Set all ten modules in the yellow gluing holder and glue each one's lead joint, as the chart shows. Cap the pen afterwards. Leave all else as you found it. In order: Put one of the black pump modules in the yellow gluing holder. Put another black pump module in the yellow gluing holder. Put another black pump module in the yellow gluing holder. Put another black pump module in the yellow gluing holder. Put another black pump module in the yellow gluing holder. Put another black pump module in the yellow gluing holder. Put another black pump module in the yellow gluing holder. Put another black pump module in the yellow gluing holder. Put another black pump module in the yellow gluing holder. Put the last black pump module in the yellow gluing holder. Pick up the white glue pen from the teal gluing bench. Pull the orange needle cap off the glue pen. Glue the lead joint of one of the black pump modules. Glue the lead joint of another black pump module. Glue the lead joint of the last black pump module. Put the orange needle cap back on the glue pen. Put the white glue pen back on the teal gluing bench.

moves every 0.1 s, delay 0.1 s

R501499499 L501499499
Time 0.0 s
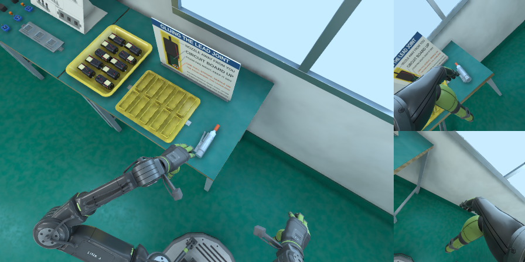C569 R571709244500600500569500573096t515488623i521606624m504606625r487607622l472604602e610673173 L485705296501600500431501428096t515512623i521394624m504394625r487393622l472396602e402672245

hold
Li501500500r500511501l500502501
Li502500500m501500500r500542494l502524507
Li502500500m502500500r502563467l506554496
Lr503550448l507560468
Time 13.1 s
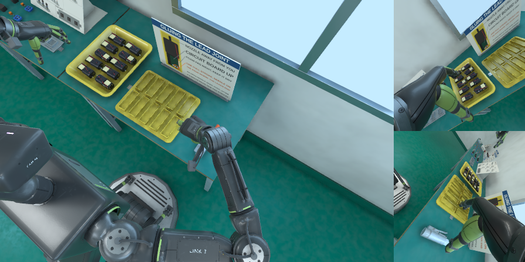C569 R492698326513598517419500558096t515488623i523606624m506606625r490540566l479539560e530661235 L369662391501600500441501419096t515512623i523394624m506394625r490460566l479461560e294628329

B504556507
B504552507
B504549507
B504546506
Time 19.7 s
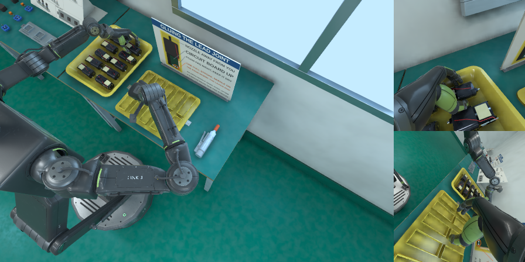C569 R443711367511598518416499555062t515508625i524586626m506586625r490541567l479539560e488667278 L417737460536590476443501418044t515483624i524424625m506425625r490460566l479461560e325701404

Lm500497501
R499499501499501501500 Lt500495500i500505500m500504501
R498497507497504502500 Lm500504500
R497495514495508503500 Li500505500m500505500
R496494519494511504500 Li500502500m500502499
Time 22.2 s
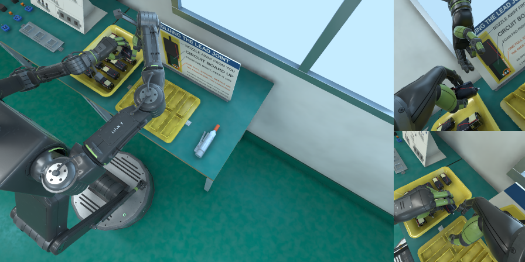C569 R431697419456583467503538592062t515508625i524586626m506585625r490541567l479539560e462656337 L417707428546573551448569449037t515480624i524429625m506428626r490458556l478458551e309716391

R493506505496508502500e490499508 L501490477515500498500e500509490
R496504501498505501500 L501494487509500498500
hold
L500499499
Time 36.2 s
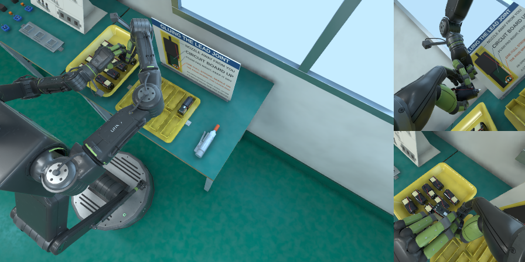C569 R423706419449580468513545588027t515525624i524567625m506567625r490542557l478541551e461659337 L417703418547559566450579465048t514485624i524423625m506422625r490457556l478459551e310721386

R505504503500499499500 L491490489
R512506493503494498500 L487493493496500501500r500500503l500501502
R520509480507488498500 L484498502492500502500i500499500r500501504l501502506
R529511470510483497500 L482505514487499503500r500502507e483487513
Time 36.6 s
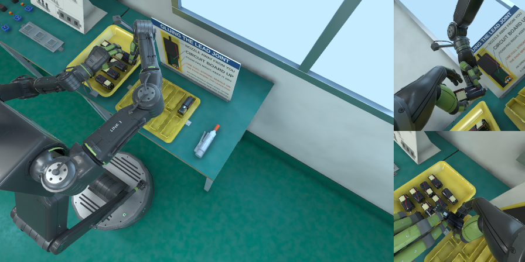C569 R427708418453582467509542590027t515525624i524567625m506567625r490543556l478542551e461659337 L413700416547562563449577462048t514485624i524422625m506422625r490457558l478459553e308720386

R532513464511480496500 L481512524483499504500m500499500l500500502e479482516
R533513462511478496500 L482516530481499504500r500500503l500500502e481481516
R532513461511478496500 L486517531480499504500r500500502
R531512460512478496500 L491517530479499504500r500500502
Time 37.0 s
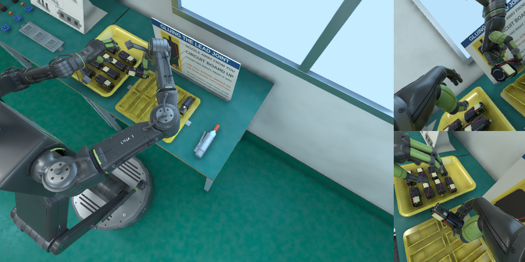C569 R441714404467589469483526595027t515525624i524567625m506567625r490543556l478542551e474664322 L405707426542578546446563444049t514485624i524422625m506421625r490459564l478460557e300714391

R531510459512478496500e520510459 L495517529479499504500l500500501
R530509458511478496500e516508461 L497517528480499504500r500501501l500500501
R529508457511477496500e514505459 L499517527480499504500
R526506456511477496500e511506458 L500517525480499504500
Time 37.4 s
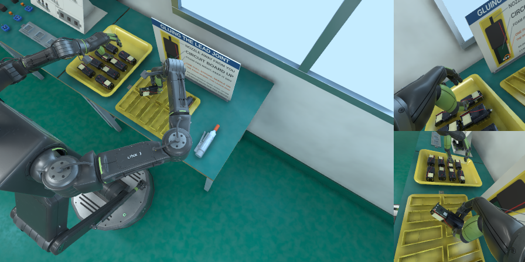C569 R455719387482596478454512588027t515525624i524567625m506567625r490543556l478542551e483669304 L403715438537591520444539427049t514485624i524422625m506421625r490460566l478461559e299707397

R524503454511478496500e509505457 L501517523479499504500
R523501453512478496500 L501516521480499504500
R521503454511478496500 L501518517482499504500
R517507459510480496500 L500515512486499503500
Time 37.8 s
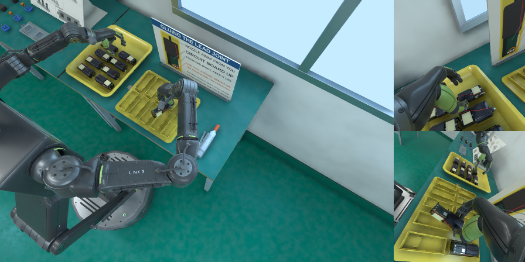C569 R466722368494599492428501569027t515525624i524567625m506567625r490543556l478542551e488671284 L404723446531595492443512419049t514485624i524422625m506421625r490460566l478461559e305702402

R514511467508483497500 L500513507490499502500
R509514478505488498500 L499510504495500501500
R504515488502494499500 L499508501
R501509495 L498505500
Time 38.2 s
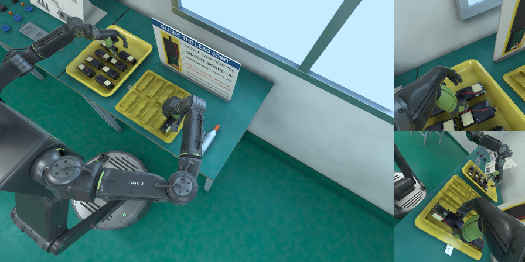C569 R472727356499600502415498552027t515525624i524567625m506567625r490543556l478542551e487672271 L404728449529594480443500418049t514485624i524422625m506421625r490460566l478461559e309701404

R500502498500500500500
hold
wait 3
R499498501
L499498500
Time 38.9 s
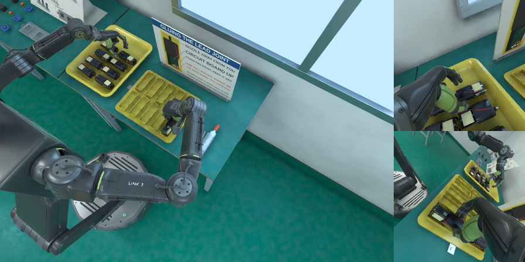C569 R472729355499600502415498552027t515525624i524567625m506567625r490543556l478542551e487673270 L404730449529594480443500418049t514485624i524422625m506421625r490460566l478461559e309702403

R498499501
hold
hold
hold
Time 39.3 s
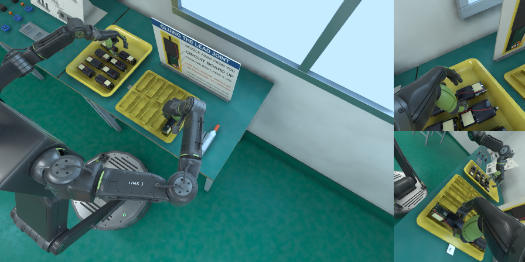C569 R472729356499600502415498552027t515525624i524567625m506567625r490543556l478542551e487673271 L404729449529594480443500418049t514485624i524422625m506421625r490460566l478461559e309701403

R500500500502500502500 L499505502
R500502500503500504500 L499510503
R499507500 L500512502
R499510499 L500511501
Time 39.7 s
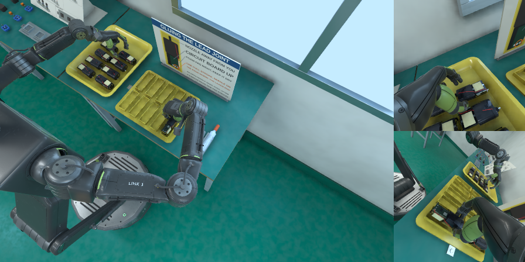C569 R472730356495600505415494552027t515525624i524567625m506567625r490543556l478542551e487674270 L404732450529594480443500418049t514485624i524422625m506421625r490460566l478461559e310702403

R499510499 L500510500
R499508499 L500508500
R499505500 L499506500
R499503500 L499504500
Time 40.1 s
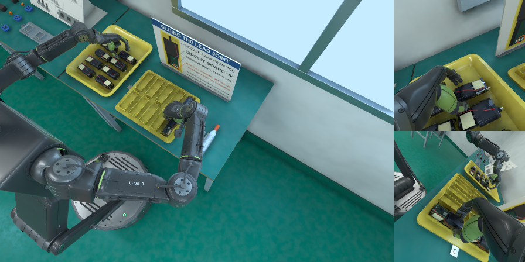C569 R472734356495600505415493552027t515525624i524567625m506567625r490543556l478542551e487676271 L404737451529594480443500418049t514485624i524422625m506421625r490460566l478461559e310704402

L499502500
hold
L499499499
hold
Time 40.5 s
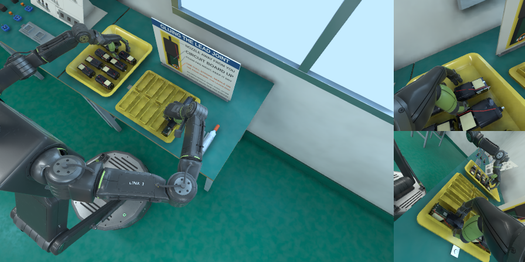C569 R472735356495600505415493552027t515525624i524567625m506567625r490543556l478542551e487676271 L404738451529594480443500418049t514485624i524422625m506421625r490460566l478461559e310704402

R499499499
Rt501512497i499493498m500493497 Lt501494500i500506500m500506500
Rt500504499i500498499m500498499 Lt501497500i500501500m500501500
R499498500t500499500i500501500m500501500 Lt501491499i499504500m500504499r500499499l501500499
Rt500497500i500504500m500504500 Lt500496500i500504500m500505500r500500501l501500501
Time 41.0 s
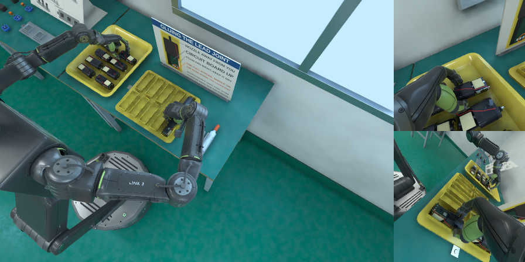C569 R472735356495600505415493552028t515524624i524567625m507567625r490543556l478542551e487676271 L404738451529594480443500418042t515482624i524425625m506425625r490460566l478461559e310704402

Rt500496500i500505500m500505500 Lt500497500m500504500r500500501
R499498499t500483500i500516500m500517500r500498503l500499504 Lt500496500i500501500m500501500
R498496499t500486500r500499503l500499503 Lt501486497i499503499m500503498r500500497l500500498
R496487501r500498506l501498505 Lt502478495i499507499m500507498
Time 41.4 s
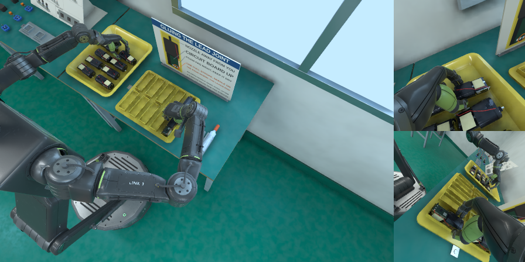C569 R472735356495600505415493552043t515518624i524575625m507575625r490543557l478541551e487676271 L404738451529594480443500418039t515481625i524427625m506426625r490460566l479461560e310704402

R494478503501499499500r500499504l500500503e502491502 L499498500i499509498m499509497r500500497l501500497
R487472507502496494500l500500503e503486505 L499492499t501480495i499512498m499511497r500500497l501500497
R478471512504492489500r500500502l500500503e503487509 L500484498m499512497r500500497
R466472519506488484500r500500502l500500502e502492519 L501476497499501502500r500500497l500500498
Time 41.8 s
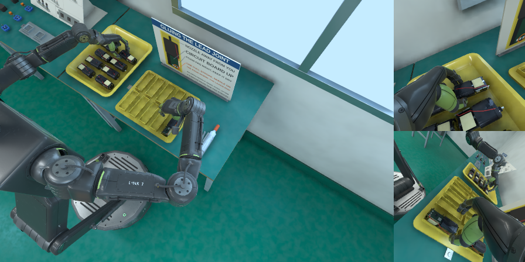C569 R470727358499600506413496550063t515508624i524585625m507586625r490541562l478540556e487672271 L404737451529594480443500418037t516477624i523426625m506425625r490460563l479461556e310704402

R456475524507486481500r500500502e501494530 L502472494498503505500m500511497r500500497l500500498
R451479527507486479500r500500502l501500501e500492539 L505469489498506509500
R450483528508486479500 L508471482497509513500r500499497l500499498
R451485527508485479500 L511473474496512516500
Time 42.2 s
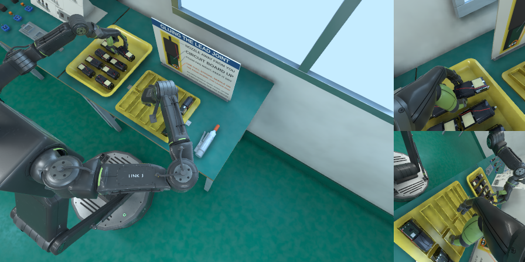C569 R453717368523596517407517533063t515508624i524585625m507586625r490541565l478540559e488669283 L405726448521595477439494421037t515478624i523426625m506426625r491460559l479460554e314698406

R451486527508485479500r500499501l500499501 L514477465496513517500
R451486527508485479500 L515481461496513518500r499499499l500499499
R451486526508485480500e476483560 L515483460496513518500
R451486527508485480500e469481560 L516483460495513518500e542478500
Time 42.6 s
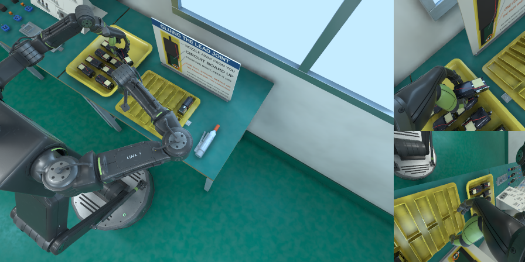C569 R434711380546581535411543516063t515508624i524585625m507586625r490540566l479539560e483665306 L410717434492595471430474433037t515478624i523426625m506426625r490459557l479459552e327690409

R454488526507486480500 L514485461495512518500r500498499l500499499
R457489527507487481500 L514484463496512516500
R465494524506489483500 L511489467497510514500e532477495
R478497520504492489500 L509489474498508511500e522475497
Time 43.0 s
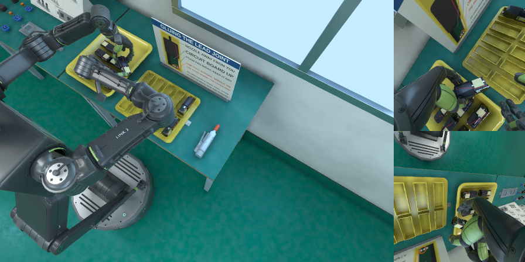C569 R414705393558561554426567505063t515508624i524585625m507586625r490540566l479539560e468657331 L415710418462587469429451449037t515478624i523426625m506426625r490457556l478458551e344681408

R490501516502495494500 L506492481498506508500e518480497
R497502508 L504496489e510490498
R499501502501499500500 Le503495500
L500499499500500500500
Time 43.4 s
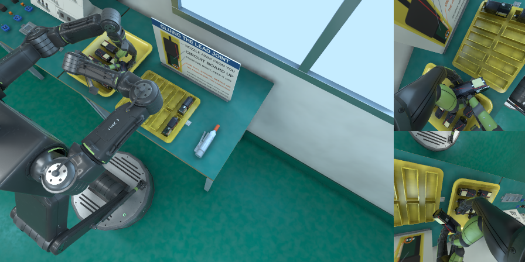C569 R408705400560552561434575502063t515508624i524585625m507586625r490540566l479539560e460656338 L417707409449581471431441457037t515478624i523426625m506426625r490457556l478458551e352673407

hold
hold
hold
R501499498
L500499499
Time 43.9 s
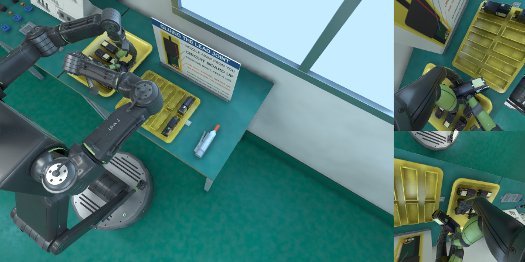C569 R408705400560552561433575502063t515508624i524585625m507586625r490540566l479539560e460656338 L417707409449581471431441457037t515478624i523426625m506426625r490457556l478458551e352673407

R500499498
hold
hold
hold
R505504502499502500500t500513500i500487500m500488500
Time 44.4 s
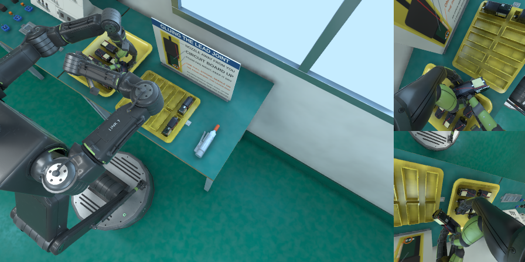C569 R408705400560552561433575502063t515508624i524585625m507586625r490540566l479539560e461656338 L417707409449581471431441457037t515478624i523426625m506426625r490457556l478458551e352673407

R511509505499503501500
R513511506t500512500i500488500m500488500
R512510506500501500500t500510500i500490500m500488500
R508506504500501500500t500509500i500496500m500495500
